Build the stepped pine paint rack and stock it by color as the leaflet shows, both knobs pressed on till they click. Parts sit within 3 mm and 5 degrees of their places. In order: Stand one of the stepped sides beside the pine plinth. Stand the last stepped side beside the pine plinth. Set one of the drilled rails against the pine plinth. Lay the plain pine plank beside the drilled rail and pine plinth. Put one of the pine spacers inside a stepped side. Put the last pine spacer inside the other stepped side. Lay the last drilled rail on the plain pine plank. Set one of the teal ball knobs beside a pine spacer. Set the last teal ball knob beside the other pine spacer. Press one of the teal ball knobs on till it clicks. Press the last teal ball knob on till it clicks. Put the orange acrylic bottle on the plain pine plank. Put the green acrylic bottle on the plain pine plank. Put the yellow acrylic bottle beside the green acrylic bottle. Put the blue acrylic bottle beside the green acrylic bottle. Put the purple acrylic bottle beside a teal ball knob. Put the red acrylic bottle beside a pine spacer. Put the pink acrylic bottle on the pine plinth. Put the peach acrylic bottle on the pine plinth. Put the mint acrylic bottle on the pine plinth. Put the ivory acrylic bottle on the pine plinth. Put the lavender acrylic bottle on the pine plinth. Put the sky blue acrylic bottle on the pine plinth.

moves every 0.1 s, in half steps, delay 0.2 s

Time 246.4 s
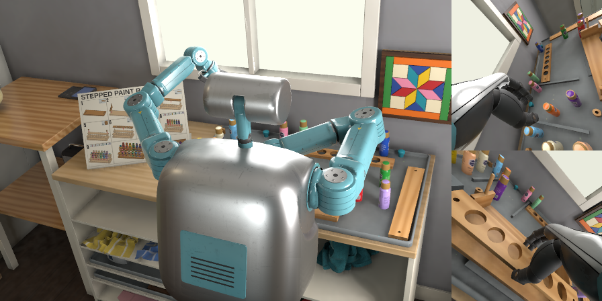C532 R520751587501600500541499591051t515512624i524578625m506579625e580688566 L480711669500600500404500473029t514475625i524431626m507431626e408686617

R500512500
R500512500
R500508500
hold
hold
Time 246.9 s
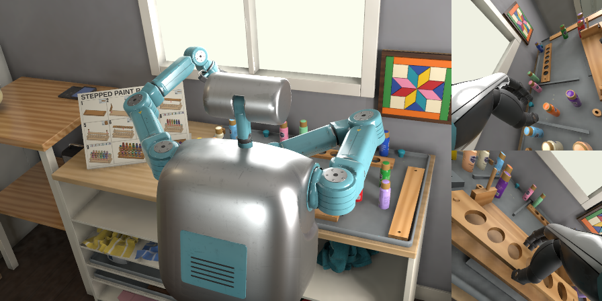C532 R520754587501600500541499591051t515512624i524578625m506579625e580690567 L480711669500600500404500473029t514475625i524431626m507431626e408686617

Rt501506500i500497500m500497500
Rt501500500i500500501m500499500
Rt500499500i500501500m500501500
R500498500t500498500i500502500m500502500
R502484499t500498500m500502500
R507468501500496500500t499500500m500501500
R526460504500486500500t500495500i500506500m500507500
R544458506500474500500i500508500m500508500e569458454
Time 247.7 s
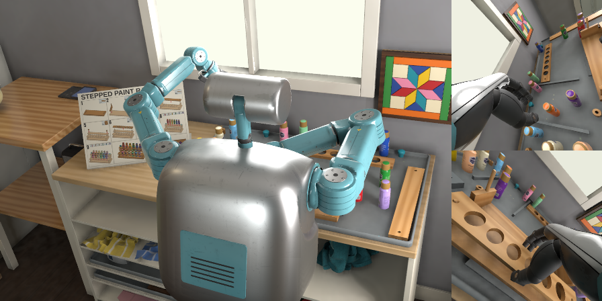C532 R520752587501600500541499591057t515509624i524581626m506581626e580690567 L480711669500600500404500473029t514475625i524431626m507431626e408686617

R562456505500466500500
R572456505498462501500
R579458506498462501500
R581462505500462500500
R587466503500460500500
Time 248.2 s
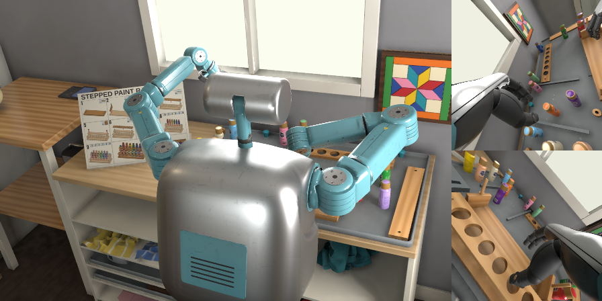C532 R534741588501600500515500599069t515505624i524588626m506589626e599681552 L480711669500600500404500473029t514475625i524431626m507431626e408686617

R593468502500460500500e565498370
R600470499500460500500
R604476497500462500500
R609484493500462500500
R614492490500460500500
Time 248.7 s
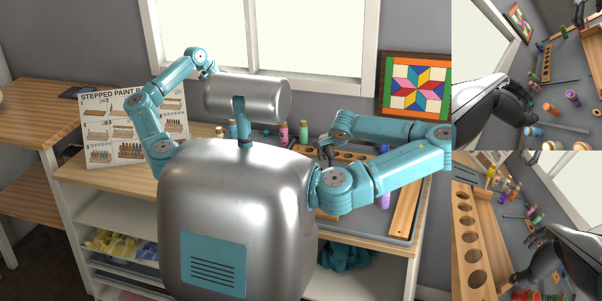C532 R559732589500600500479500598069t515505624i524588626m506589626e618680520 L480711669500600500404500473029t514475625i524431626m507431626e408686617

R613502489500460500500
R610510486499460498500
R602522483499460498500
R593532482499458498500
R585544484499458498500
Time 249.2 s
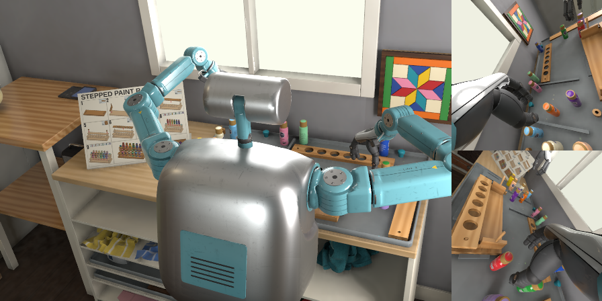C532 R588732586500600500447500585069t515505624i524588626m506589626e622687499 L480711669500600500404500473029t514475625i524431626m507431626e408686617

R578552483500460500500
R569558482500460500500e501512522
R562562483499460498500
R557566485499462498500
R548568485499466498500
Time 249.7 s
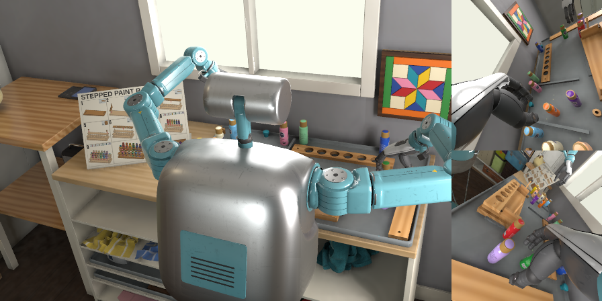C532 R609745582499600500420499560069t515505624i524588626m506589626e622692499 L480711669500600500404500473029t514475625i524431626m507431626e408686617

R531556491499478498500
R514540496499488498500
R504522498
R502508499
hold
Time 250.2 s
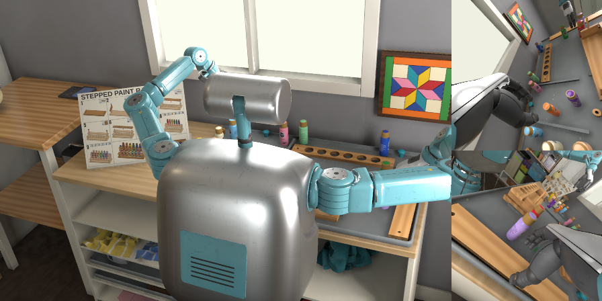C532 R617759579499600499409500541069t515505624i524588626m506589626e622697506 L480711669500600500404500473029t514475625i524431626m507431626e408686617

hold
hold
R497506503507500510500
R495512504511500519500
R497516503508500514500
R498516501502500505500
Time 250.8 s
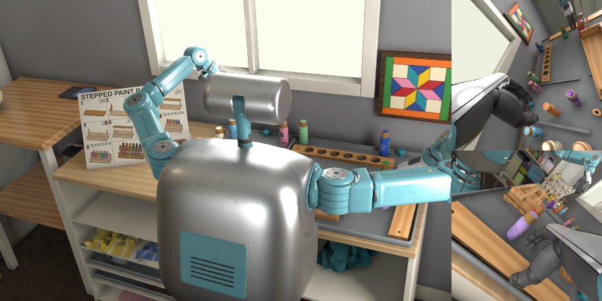C532 R617760579495600502409495541069t515505624i524588626m506589626e622698507 L480711669500600500404500473029t514475625i524431626m507431626e408686617

R496510502
R496510500
R493510503t500503500
R488510503
R483510506
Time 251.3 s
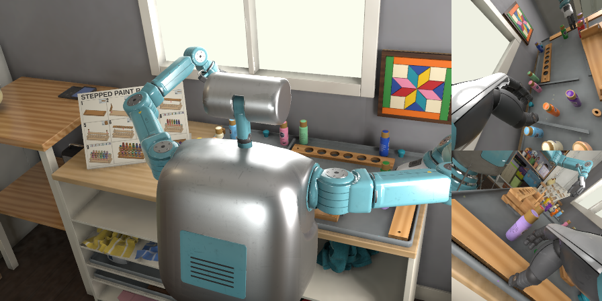C532 R616761580491600504409490541072t515502624i524588626m506589626e622699507 L480711669500600500404500473029t514475625i524431626m507431626e408686617

R481510506t500507501e500498504
R484506507
R485506507
Rt501508501
R496506502t501510501
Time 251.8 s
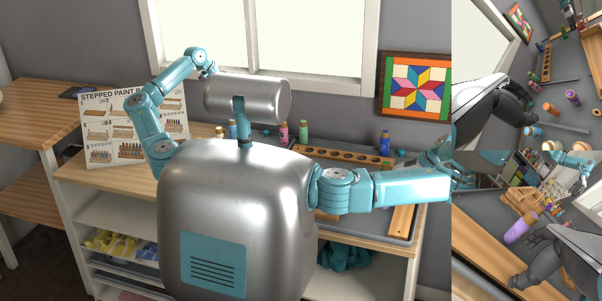C532 R613762581492600504409491541074t515500624i524588626m506589626e622699508 L480711669500600500404500473029t514475625i524431626m507431626e408686617

R500500500t501511501
R502496499501500502500t501507501i500498500m500498500
R505494498497500493500t500500499i500501500m500499500
R509494496493500484500t500501500i500498500m500497500
R512500492493500485500t500506500i500495500m500495499
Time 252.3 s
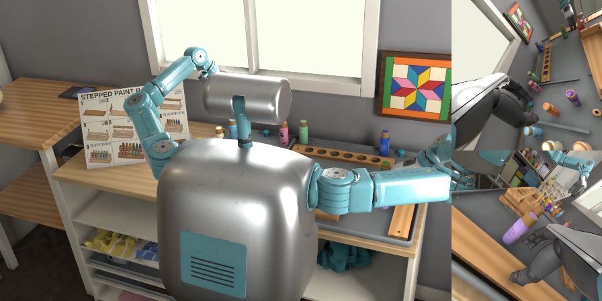C532 R613761582492600503409491541065t516508625i524588626m506588626e622699508 L480711669500600500404500473029t514475625i524431626m507431626e408686617

R516504491t500501500i500499500m500499500
Ri500500499m500501500
Ri500501500
R500500500
hold
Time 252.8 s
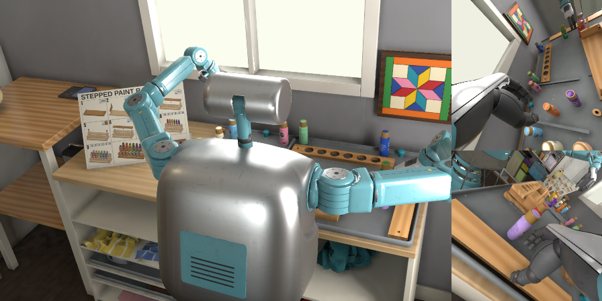C532 R616761580500600500409500541063t515508625i524586625m506586625e622697507 L480711669500600500404500473029t514475625i524431626m507431626e408686617

hold
R506500499505500511500
R510500498509498520500
R507506497507498515500
R502512499
R498510501
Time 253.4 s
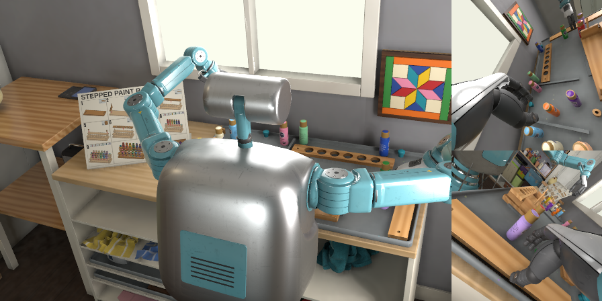C532 R617761580491600504409490541064t515508624i524586626m506586625e622699507 L480711669500600500404500473029t514475625i524431626m507431626e408686617

hold
R495504502
R491504504
R487504506t499501500
R487504506501500502500
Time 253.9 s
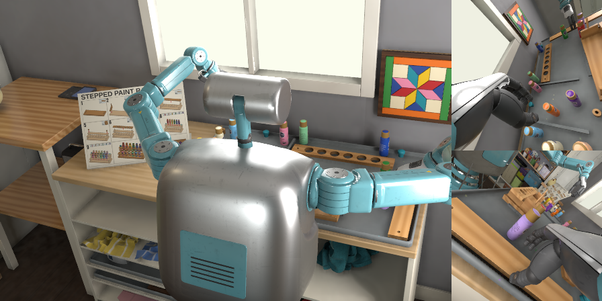C532 R616762580491600504409490540066t515506624i524586626m506586625e621699508 L480711669500600500404500473029t514475625i524431626m507431626e408686617

R487504506t499504500
R488506503t500505500
hold
R496504502t501506501
R498498501t501506501
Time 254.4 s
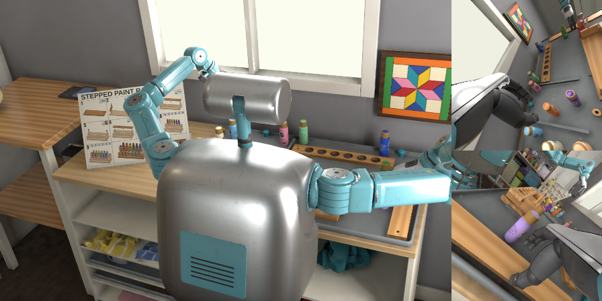C532 R614762581491600504409490541067t514504624i524586626m506586625e621700508 L480711669500600500404500473029t514475625i524431626m507431626e408686617

R502492499500500500500t501506501
R504492498496500491500t501505500
R505494498492500482500t500502500e502480504
R507498497493500485500t500498500
R509502496t500496500
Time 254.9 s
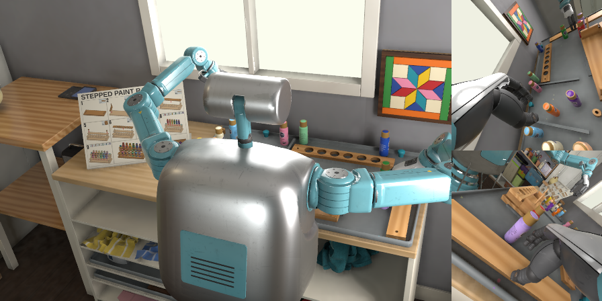C532 R614761581495600502409495541060t515511625i524586626m506586625e622699507 L480711669500600500404500473029t514475625i524431626m507431626e408686617

hold
R504502498
hold
hold
hold
R500500500500496500500t500501500m500499500
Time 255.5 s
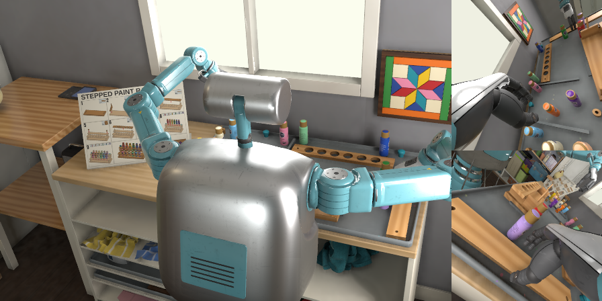C532 R616761580500600500409500541064t515508625i524586626m506586625e622697508 L480711669500600500404500473029t514475625i524431626m507431626e408686617

R501502497500492500500t500505500i500498500m500497500
R502510499t500501500i500500499m500499500
R500518500t500504500i500497500m500497500
R500520500i500496500m500495500
R500516500t500503500i500495501m500495500
R500510500t500499500i500495500m500495500
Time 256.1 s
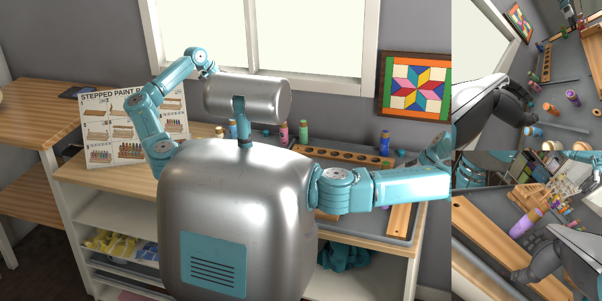C532 R616763580500600500407500537059t515510625i524585625m506584625e621698509 L480711669500600500404500473029t514475625i524431626m507431626e408686617

Ri500495500m500499500
Rt500501500i500500499
Rt500506500i500499500m500498500
Rt500511499i500498500m500496499
Rt501512499i500496500m500495499
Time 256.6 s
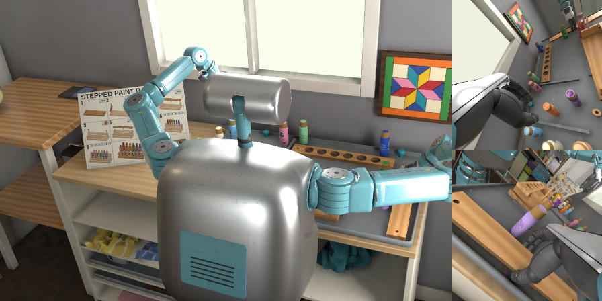C532 R616765580500600500407500538055t515510625i524580625m506580626e621699509 L480711669500600500404500473029t514475625i524431626m507431626e408686617

Rt501510499
Rt501511499i499493500m500493499
hold
R500490500i499494499
R500470500
R500444500
R500426500
R500418500
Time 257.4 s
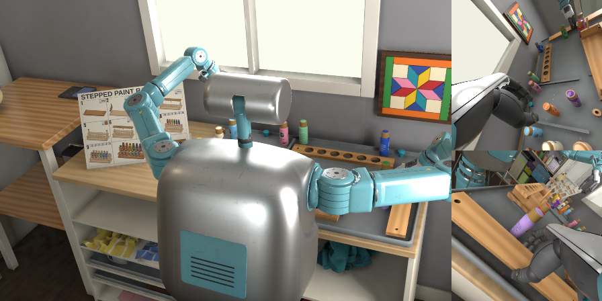C532 R616761580500600500407500537052t516512625i524579625m506579626e621698508 L480711669500600500404500473029t514475625i524431626m507431626e408686617

R501416502e501468497
R496422502500508500500
R490430502500520500500
R479440503500530500500
R468452506500534500500
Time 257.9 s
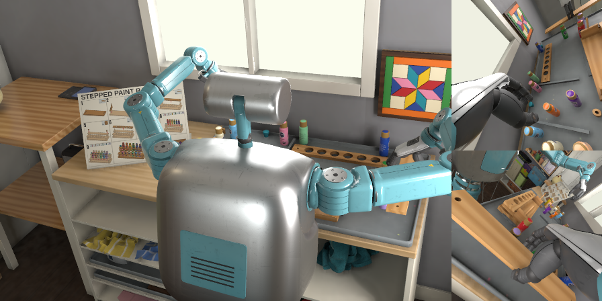C532 R615741580500600500409500541052t516512625i524579625m506579626e622691506 L480711669500600500404500473029t514475625i524431626m507431626e408686617

R452462511500536500500
R437470515501538502500
R421476520501538502500
R410482523501538502500e499484498
R400486525500538500500
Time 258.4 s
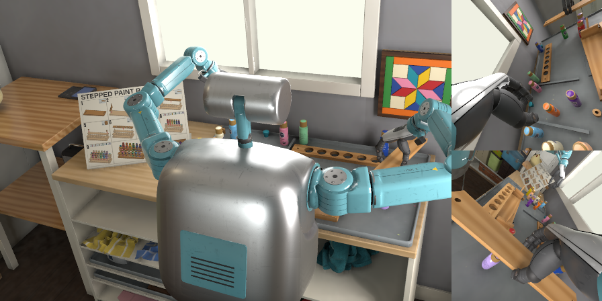C532 R603730582501600500427500568051t516512625i524579625m506579626e622688498 L480711669500600500404500473029t514475625i524431626m507431626e408686617

R394490528500538500500
R392494529501540502500
R392494529501540502500
R396494527501538502500e486466572
R400496525501538502500e478460582
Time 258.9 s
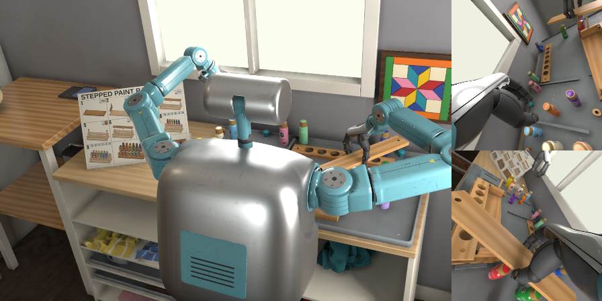C532 R577727589501600500455501589051t516512625i524579625m506579626e622683503 L480711669500600500404500473029t514475625i524431626m507431626e408686617

R406496525501540502500e473462587
R414494523501540502500e462462592
R420494523501538502500e453464591
R426492520501538502500t499511499i500495500e445466588
R430492520501540502500e437466585
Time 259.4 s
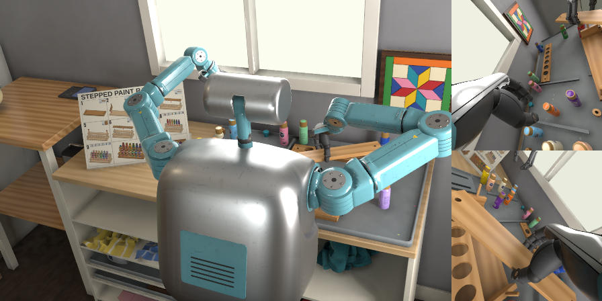C532 R552726596501600500488500599051t516512625i524579625m506579626e615674525 L480711669500600500404500473029t514475625i524431626m507431626e408686617

R435492521501540502500
R438494519500538500500
R443498515500538500500
R449502514500534500500
R461512511500528500500
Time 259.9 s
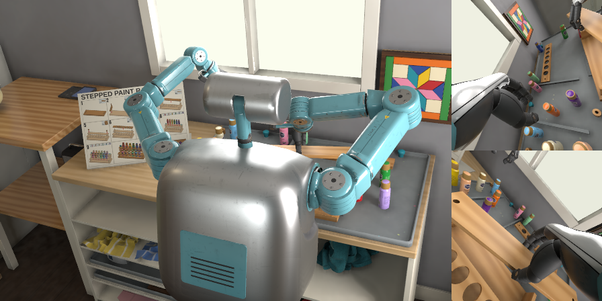C532 R534725601500600500523500597052t515513625i524579626m507579626e598665547 L480711669500600500404500473029t514475625i524431626m507431626e408686617

R475522507500518500500
R491532504
R498528501
R500514500501500502500
Rt501511499
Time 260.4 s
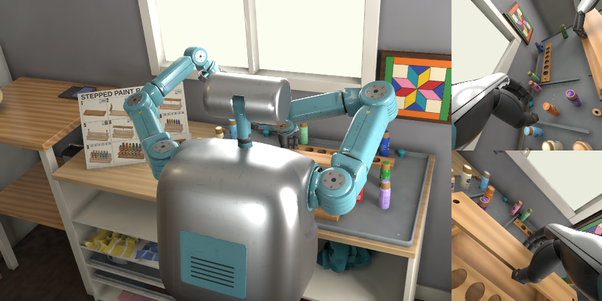C532 R527730603500600500540500592052t515513625i524579626m507579626e585665558 L480711669500600500404500473029t514475625i524431626m507431626e408686617

hold
hold
hold
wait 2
R500504500501502497500
R501508502e493496503
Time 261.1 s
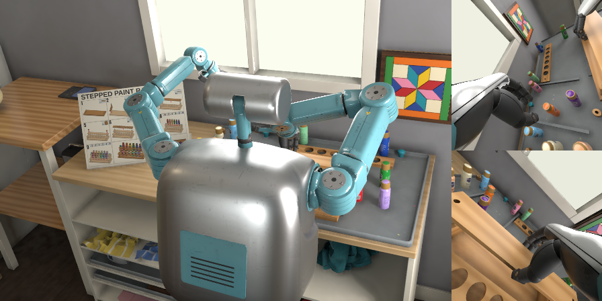C532 R527731603500600500540500592052t515513625i524579626m507579626e585667558 L480711669500600500404500473029t514475625i524431626m507431626e408686617

R501510502
R500508500502500499500
R500506500
R500502500
hold
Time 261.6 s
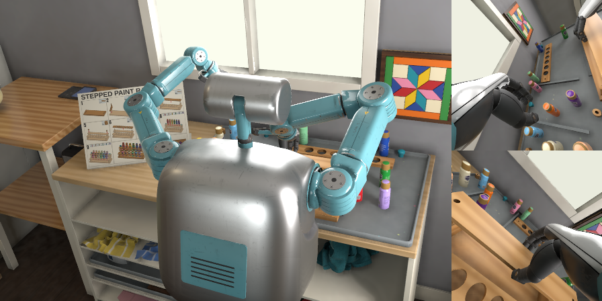C532 R527733603501600501541499591052t515513625i524579626m507579626e584667559 L480711669500600500404500473029t514475625i524431626m507431626e408686617

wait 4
R500502500t502511498
R500506500
R500510500
R500510500
R500510500
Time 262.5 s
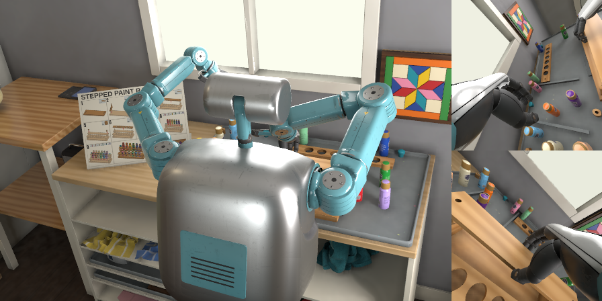C532 R527734603501600501541499591052t516512624i524579626m507579626e584667559 L480711669500600500404500473029t514475625i524431626m507431626e408686617

R500500500
R500498500
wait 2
Rt500511499
hold
R500498500
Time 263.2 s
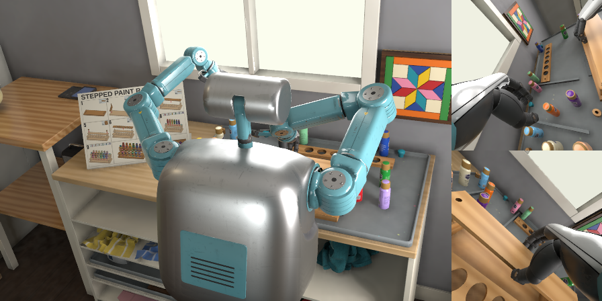C532 R527734603501600501541499591052t516512624i524579626m507579625e584668560 L480711669500600500404500473029t514475625i524431626m507431626e408686617

R500496500
R500494500
R500496500500498500500
hold
R502500499500496500500
hold
R500500500500498500500t499511499
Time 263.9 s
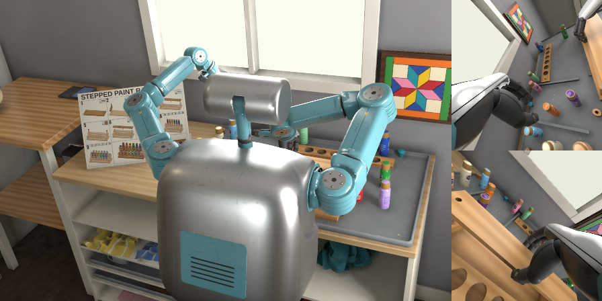C532 R527734603501600501540499592052t516512624i524579626m507579625e585667559 L480711669500600500404500473029t514475625i524431626m507431626e408686617

hold
hold
hold
hold
hold
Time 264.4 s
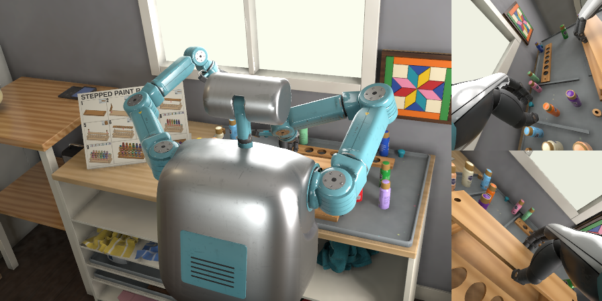C532 R527734603501600501539499592052t515512624i524579626m507579626e585668559 L480711669500600500404500473029t514475625i524431626m507431626e408686617

hold
R502500499502502499500
hold
R500502500
hold
R500502500
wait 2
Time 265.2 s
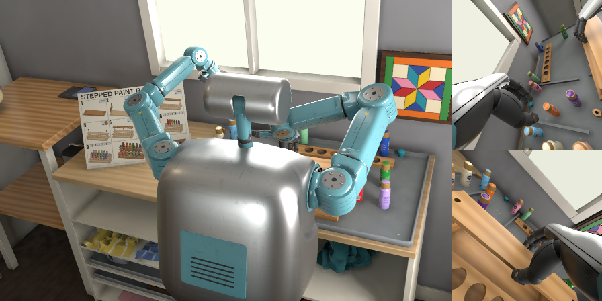C532 R527734603501600502539498592052t515512624i524579626m507579626e585668559 L480711669500600500404500473029t514475625i524431626m507431626e408686617

R500500500
R499500498
hold
R499500498
R500502500
hold
R500502500
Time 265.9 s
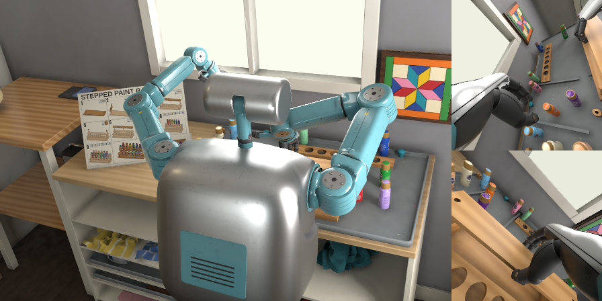C532 R527734603501600502539498592052t515512624i524579626m507579626e585668559 L480711669500600500404500473029t514475625i524431626m507431626e408686617

R500504500
R500508500
R500510500
R500510500
R500510500
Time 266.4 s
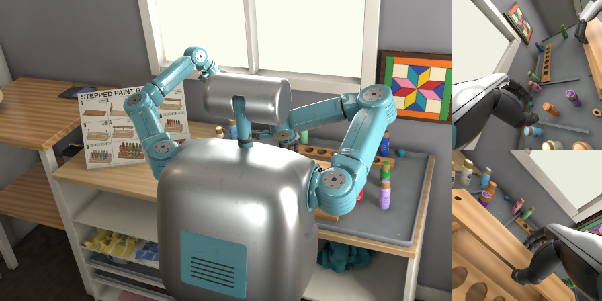C532 R527736603501600502539498592052t515512624i524579626m507579626e585669560 L480711669500600500404500473029t514475625i524431626m507431626e408686617

R500510500
R500508500
R500504500
hold
hold
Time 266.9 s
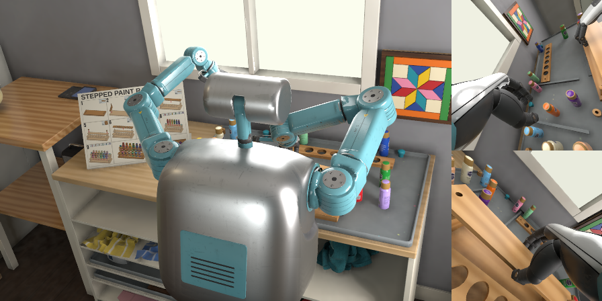C532 R527738603501600502539498592052t515512624i524579626m507579626e585670560 L480711669500600500404500473029t514475625i524431626m507431626e408686617

hold
R498496501498500496500
R498494501497500493500
R498492501496500491500t501511500m500493498
R498492501496500491500
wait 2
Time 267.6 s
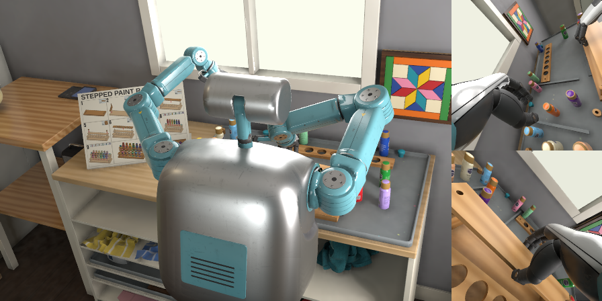C532 R527738603505600500539498592052t515512624i524579626m507579626e583669561 L480711669500600500404500473029t514475625i524431626m507431626e408686617

hold
hold
R500502500
R500504500
R500506500
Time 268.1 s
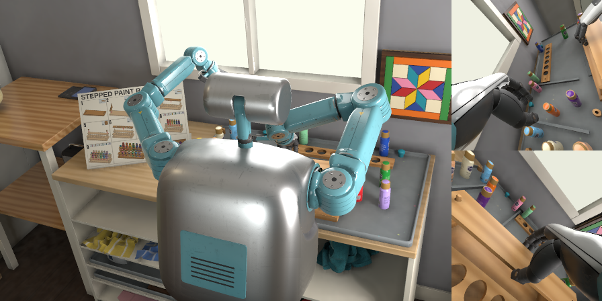C532 R527737603508600499539498592052t516512625i524579626m507578625e581669562 L480711669500600500404500473029t514475625i524431626m507431626e408686617

R500508500
R500510500
R502510499
R502508499
R500508500
